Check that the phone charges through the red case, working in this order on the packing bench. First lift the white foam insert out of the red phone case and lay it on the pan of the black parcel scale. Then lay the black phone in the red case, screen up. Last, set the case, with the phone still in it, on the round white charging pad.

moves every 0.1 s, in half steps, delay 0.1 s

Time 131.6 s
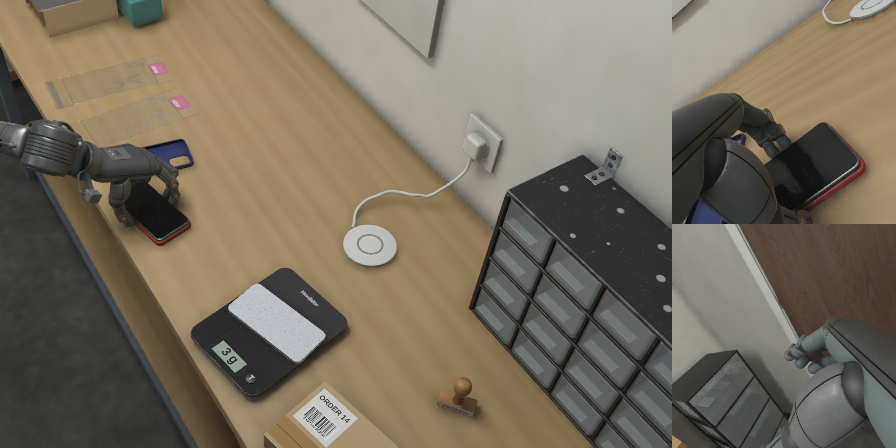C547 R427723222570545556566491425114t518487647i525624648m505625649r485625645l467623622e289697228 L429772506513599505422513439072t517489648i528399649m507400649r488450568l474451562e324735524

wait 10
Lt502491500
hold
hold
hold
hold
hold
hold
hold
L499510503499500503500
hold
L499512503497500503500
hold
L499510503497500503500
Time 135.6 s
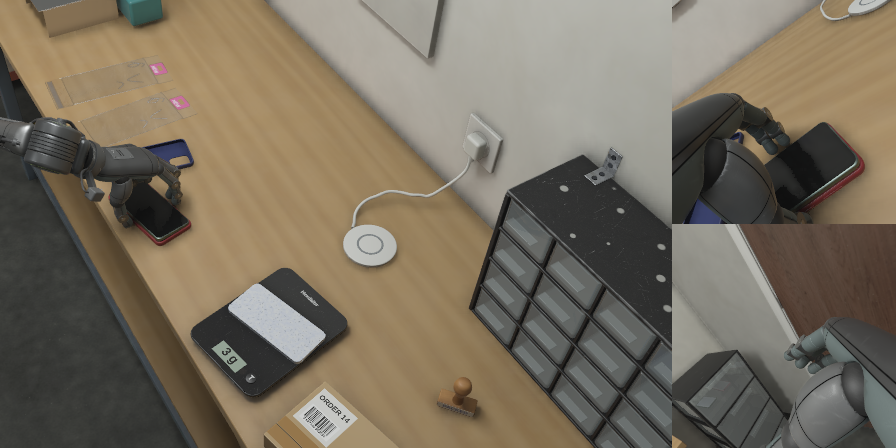C547 R428723222570545556566491425114t518487647i525624648m505625649r485625645l467623622e289697228 L429773505510599503422510439080t517491648i528394649m508395649r488450569l474451562e325734525

hold
Lt500505500
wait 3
L498486501t500502499
L503472501502498499500t500501499
L521460498504490500500t500499500m500499500r500501502l501500502
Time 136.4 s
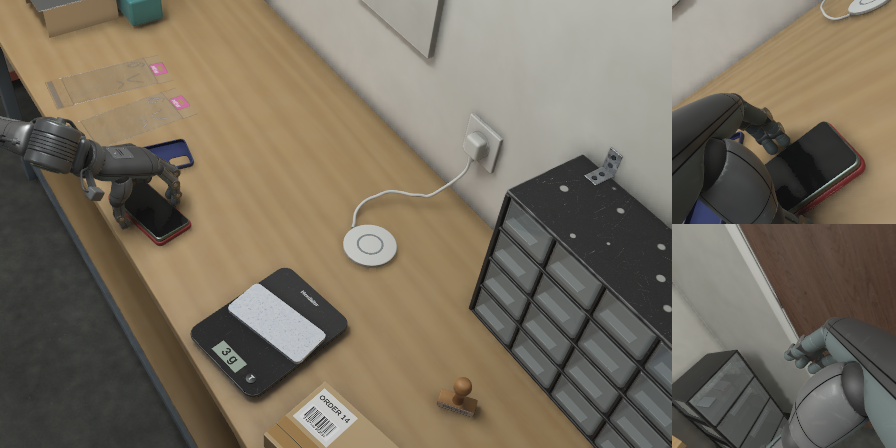C547 R428723222570545556566491425114t518487647i525624648m505625649r485625645l467623622e289697228 L429772506510599503422510438084t517497648i528395649m508395649r488450569l474451562e325734525

L543460493505482502500t500497500r500503504l501502503
L568470486503482503500r500503504l500501503
L583484485503486503500r500502504l501502504
L579496486l501502504
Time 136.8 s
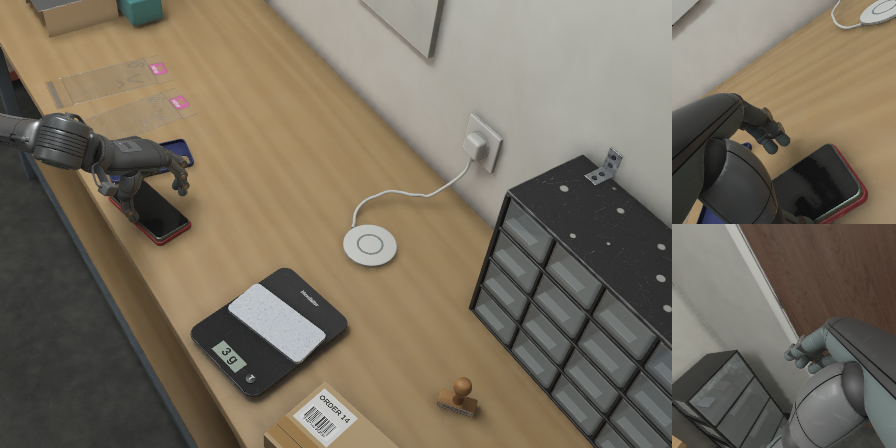C547 R427723222570545556566491425114t518487647i525624648m505625649r485625645l467623622e289697228 L435766505509599506427511433082t517494648i528395649m508394649r488453572l474452565e336736522

L563504489r500500503
L541510494l500500502
L523516497r500499502l500500502
L511520500
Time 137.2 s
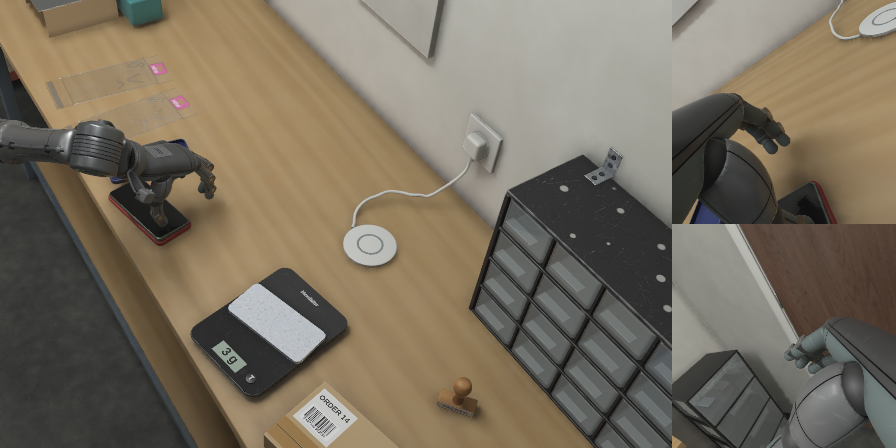C547 R428723222570545556566491425114t518487647i525624648m505625649r485625645l467623622e289697228 L447766502507599507429510431082t517494648i528395649m508394649r489453576l475454569e348740515

L503520503r500499502l500500501
L499522503
L497524503t502500501
L496530506
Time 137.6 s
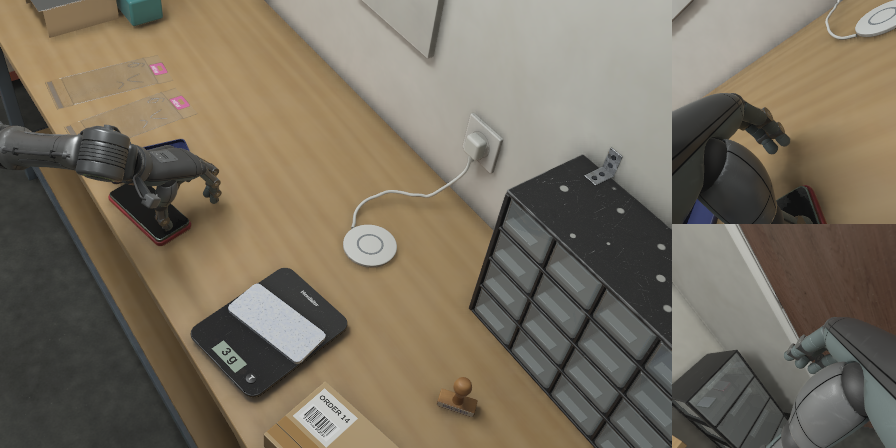C547 R427723222570545556566491425114t518487647i525624648m505625649r485625645l467623622e289697228 L448768502508599507428510431082t516494647i528395649m508394649r489452578l474454571e349741514

L494536507
L495540509t503502501
L494534507t503501501
Lt504502501
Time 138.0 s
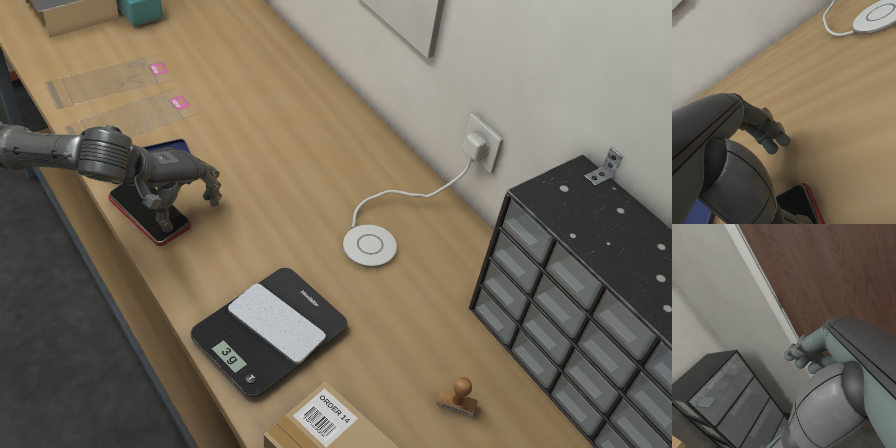C547 R427723222570544556566491425114t518487647i525624648m505625649r485625645l467623622e289697228 L448770502507600505428508431081t516493648i528395649m508394649r489452578l474454571e349741514

hold
Lt505502500
Lt505503500
hold
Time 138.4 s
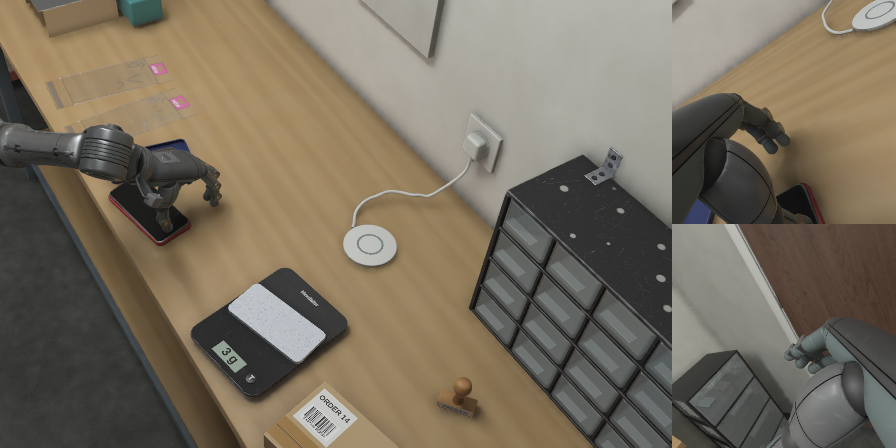C547 R427723222570544556566491425114t518487647i525624648m505625649r485625645l467623622e290697228 L448770502505600504428507431081t516493648i528395649m508394649r489452578l474454571e349741515

L494532507t505503501
L493524505t506503501
L495508504
L494496502
L496488500
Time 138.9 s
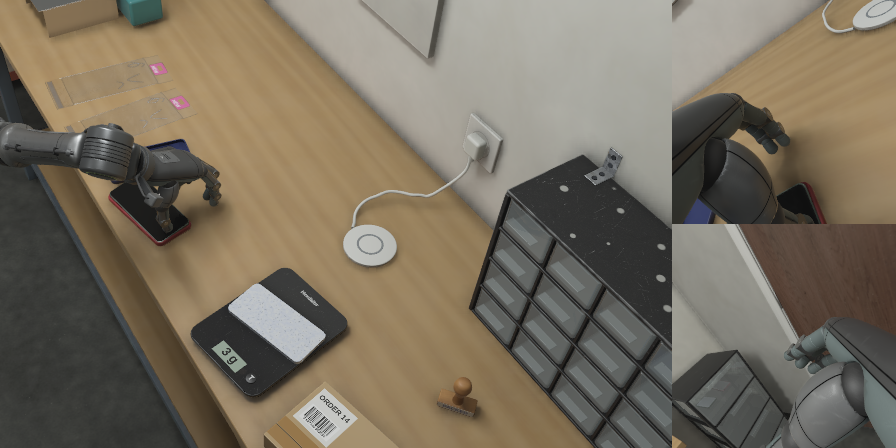C547 R427723222570545556566491425114t518487647i525624648m505625649r485625645l467623622e290697228 L448770502505600505428507431081t518493648i528395649m508394649r489452578l474454571e349741515

L501482502
L508476510t499500500
L520480522t497498500
L532488534t496498499
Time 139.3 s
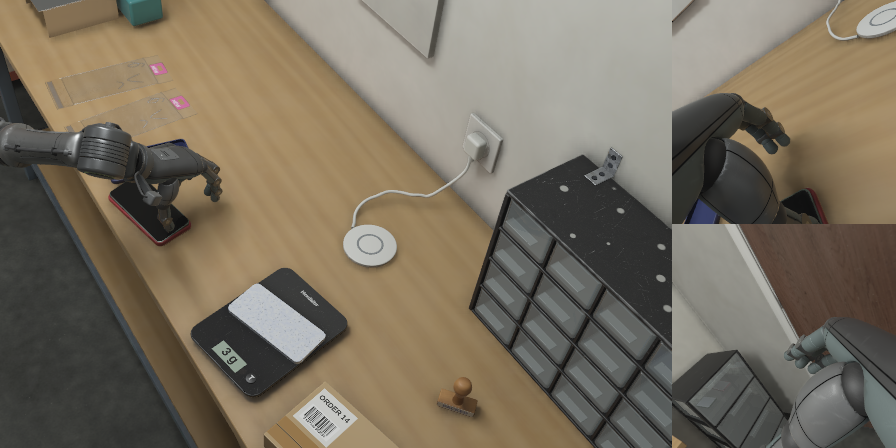C547 R428723222570545556566491425114t518487647i525624648m505625649r485625645l467623622e289697228 L449767503508599507429510431084t521496649i528395649m508394649r489452578l474454571e349741515

L534500535
L530508531
L517514521
L507518512
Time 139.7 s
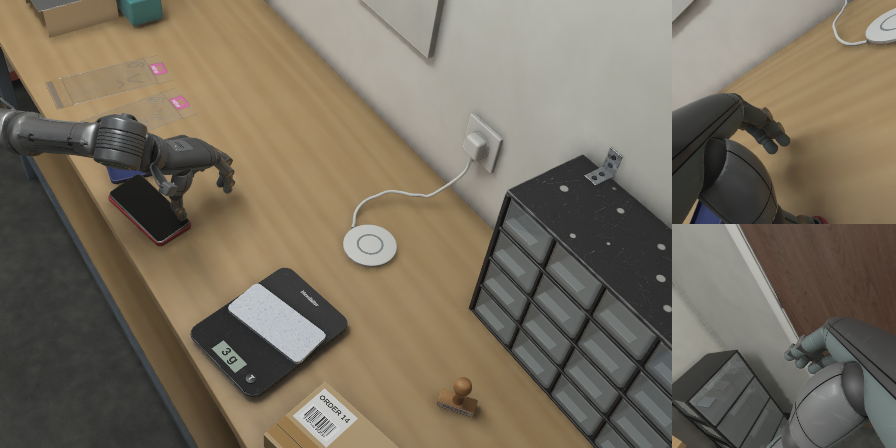C547 R428723222570545556566491425114t518487647i525624648m505625649r485625645l467623622e289697228 L455767508508599507429510431082t518494648i528395649m508394649r489452578l474454571e353737519

L500518504
L498520501
L496528502502500499500t500500501
L497534503
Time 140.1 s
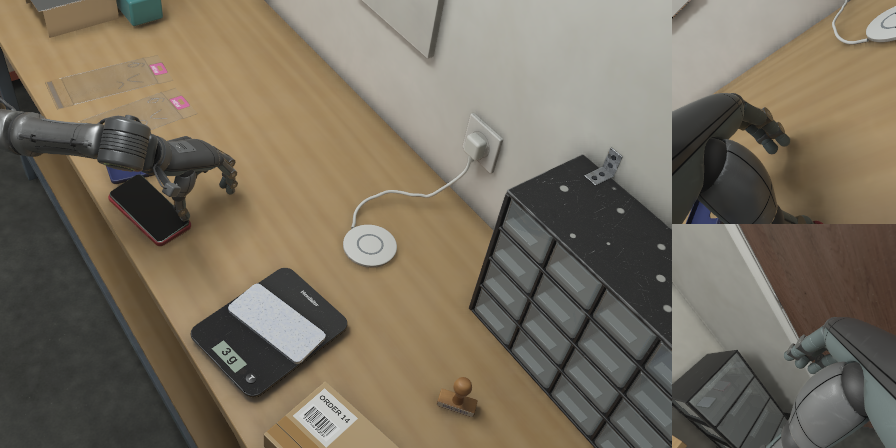C547 R427723222570544556566491425114t518487647i525624648m505625649r485625645l467623622e289697228 L456769508508599507428510431082t517494647i528395649m508394649r489452578l474454571e354737518

L495540504503500497500
L493546505505498496500t503501501
L493550505507498495500t503502501
L492554506t504503501
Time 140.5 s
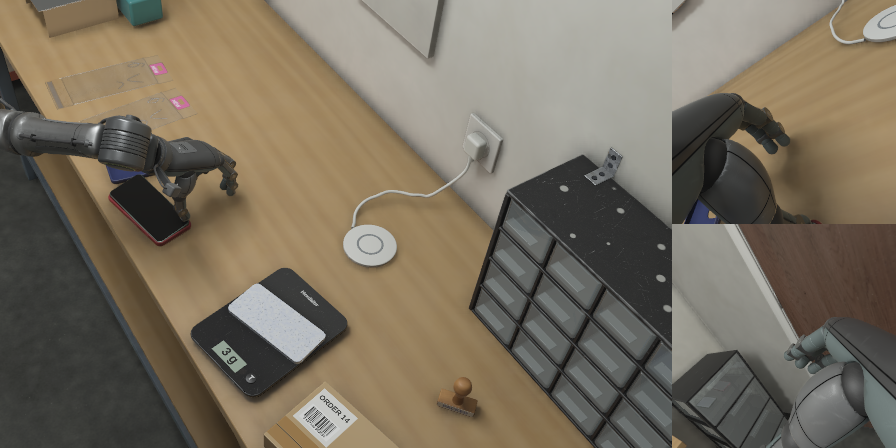C547 R427723222570544556566491425114t518487647i525624648m505625649r485625645l467623622e290697228 L456769508507600506428509431080t515492648i528395649m508394649r489452578l474454571e354737518

L492556506508498492500t505504501
L492558506
Lt506506501
L494558507510498492500t506507501
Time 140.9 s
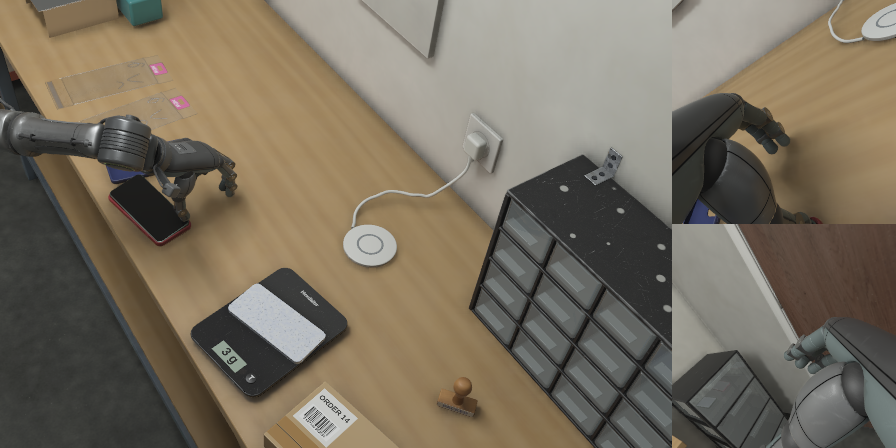C547 R427723222570544556566491425114t518487647i525624648m505625649r485625645l467623622e290697229 L455769507507600505428508431077t515489648i528395649m508394649r489452578l474454571e354737518

Lt507509501
Lt507510501
Lt508511501
Lt508512500
Lt509512500
L493556505t509513500
L491556504t509514500
L489554500t510514500
L490554498t510515500
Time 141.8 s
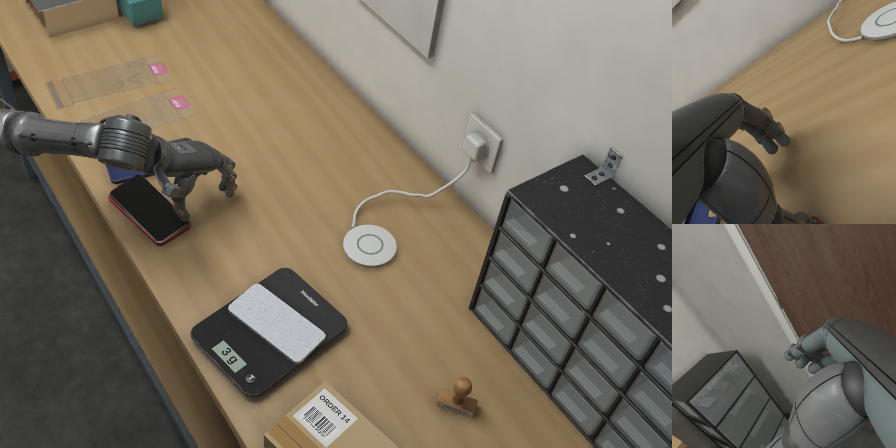C547 R427723222570544556566491425114t518487647i525624648m505625649r485625645l467623622e290697228 L455769507506600505427508432078t516490648i528395649m508394649r489452578l474454571e354737518

L490554498t510517500
L490554496t510519500
Lt511520500
Lt511522499
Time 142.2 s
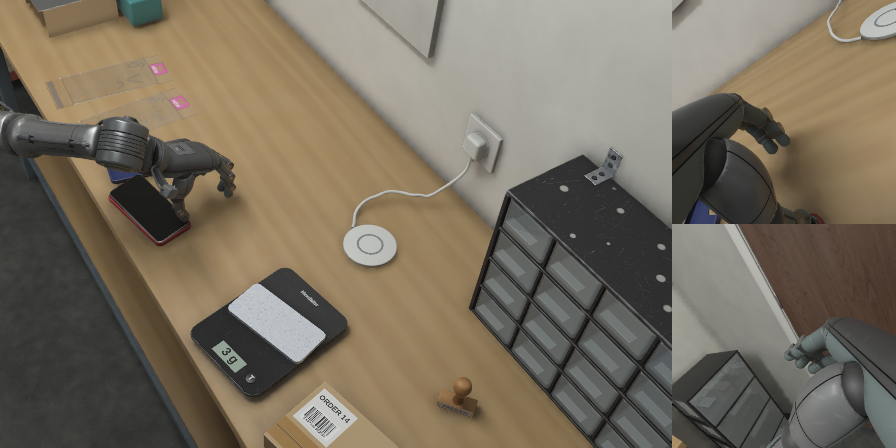C547 R427723222570544556566491425114t518487647i525624648m505625649r485625645l467623622e290697228 L454769507507600506427509432075t516487648i528395649m508394649r489452578l474454571e354738518

Lt511523499
Lt511524498
Lt511524498
Lt511524497
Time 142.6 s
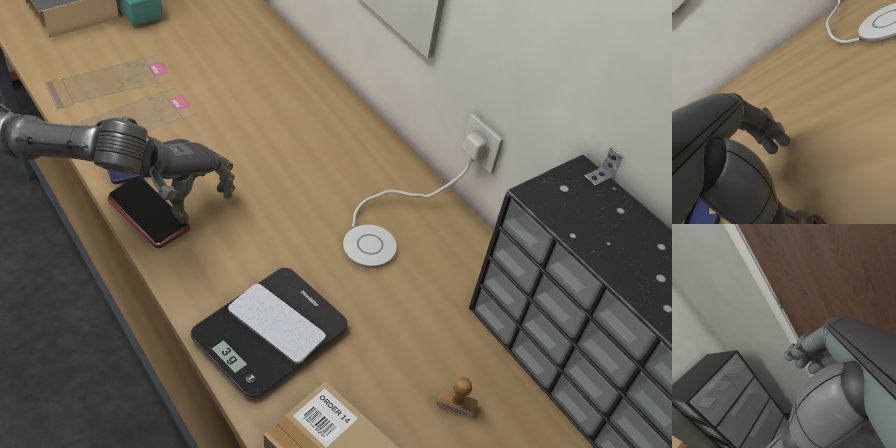C547 R427723222570544556566491425114t518487647i525624648m505625649r485625645l467623622e290697228 L454769506507600506427509432078t518490648i528395649m508394649r489452579l474454571e354738517

hold
hold
L493542505t510514498
L494526507t510507499
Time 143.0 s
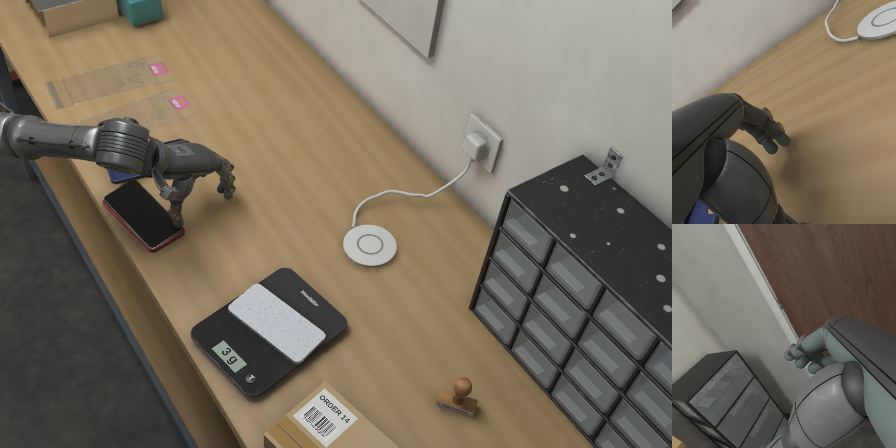C547 R427723222570544556566491425114t518487647i525624648m505625649r485625645l467623622e289697228 L455769506506600506427508432092t519504647i528395649m508394649r489452578l474454571e354738517

L497508508t509499501
L500494504t507492501
L501486502t504487502
R496498502 L498482501t501486501
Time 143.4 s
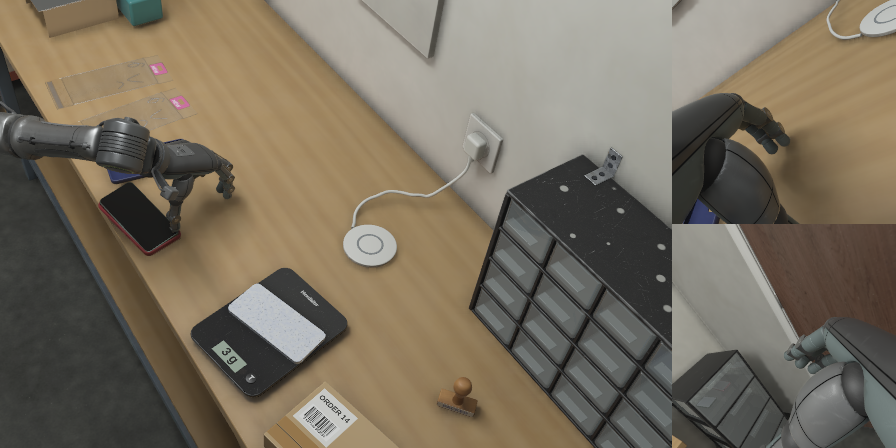C547 R428723222570545556566491425114t518487647i525624648m505625649r485625645l467623622e290697228 L454769507506600506428509431099t525511646i528395649m508394649r489452578l474454571e354738517

L485480500506498493500t499489501
L468480501505496496500t493493501
L442486501503494497500t492497500
L420492501502492499500t494499500
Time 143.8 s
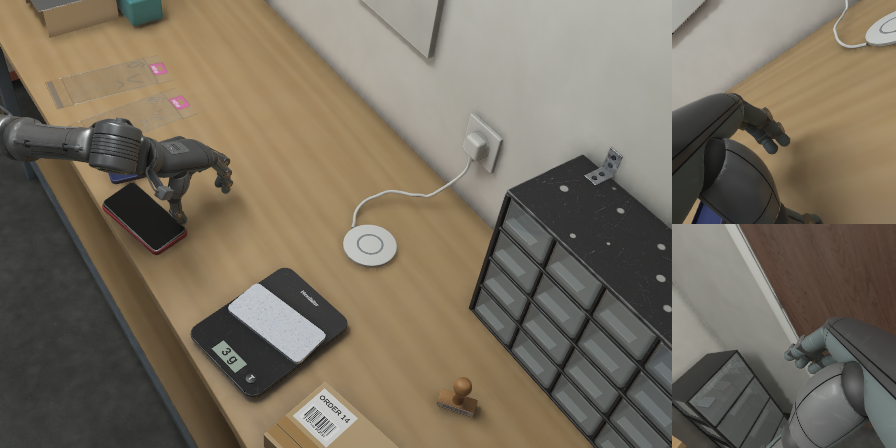C547 R428722222570545556566491425114t518487647i525624648m505625649r485625645l467623622e289697228 L453766507510599510429514431083t524495648i528395649m508394649r489452578l474454571e352739517

L402500500502490499500
L396506500503490501500t499500500
L407512500503492501500
L425516501503492501500
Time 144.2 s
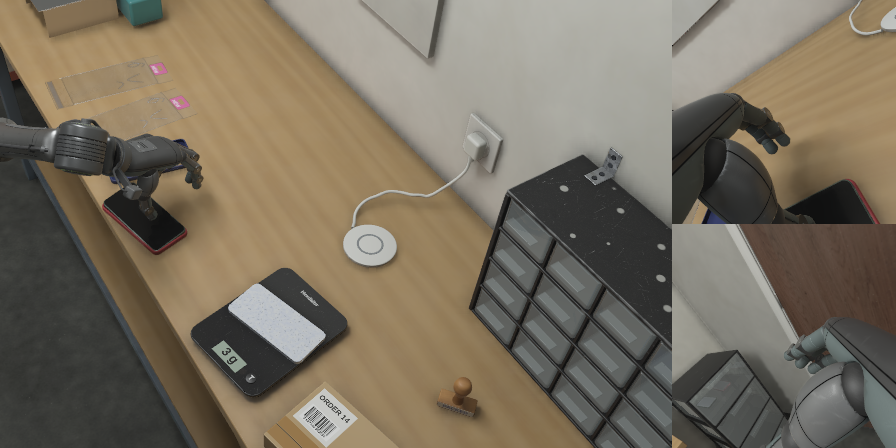C547 R428722222570545556566491425114t518487647i525624648m505625649r485625645l467623622e289697228 L438765506510599512433515427082t518494648i528395649m508394649r489452579l474454571e340740518

L449520502502496499500
L468522502502496499500
L482518503
hold
